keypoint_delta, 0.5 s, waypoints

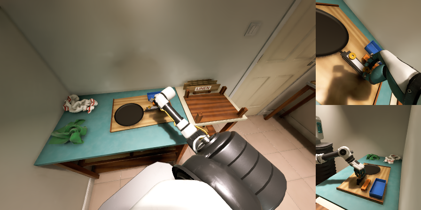R 7 618 564, 1 100 0, -43 0 90, 17, tips 16 31 124, 23 64 125, 6 62 124, -10 43 56, -22 42 51. Base. Head -38 47. Camera 1493, 0 74 68, 100 -1 0

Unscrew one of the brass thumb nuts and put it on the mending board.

R500501498504499532491499470t499514496i499494498m501497499r500499500l500500500 B500500500 E501500
